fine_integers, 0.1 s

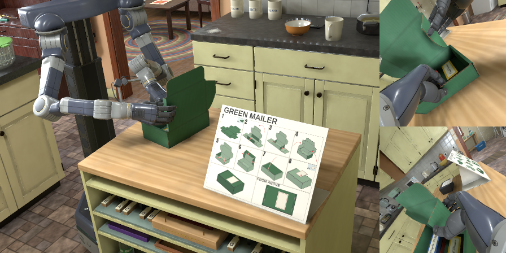R 629 -83 167, -4 96 -26, 100 4 -2, 52, tips 16 13 124, 21 81 125, 4 80 125, -13 81 121, -27 83 109. L 490 -11 57, 12 -1 -99, -99 4 -12, 0, tips 15 -41 124, 21 -52 125, 2 -51 125, -13 -50 121, -28 -51 110. Base. Camera 1872 -1029 885, -68 57 -46, 68 73 -9
62853,-8258,16678,-13713,-14118,-10328,5239,1624,1296,12367,2092,8051,12544,412,8019,12525,-1250,8072,12136,-2713,8324,10947,49042,-1147,5710,-21171,22045,-1351,0,1542,-4070,12390,2088,-5224,12453,150,-5106,12472,-1311,-5048,12140,-2830,-5078,10956,0,0,0

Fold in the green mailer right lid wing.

63080,-8238,16492,-13727,-14105,-10347,5111,1537,1493,12468,2090,7978,12557,409,7989,12478,-1253,8055,12134,-2723,8324,10946,48943,-1133,4259,-21366,21996,-1148,0,2227,-8343,9665,1893,-3138,11363,475,-3947,11839,-1183,-4453,11874,-2742,-4881,10883,-1,2,-2
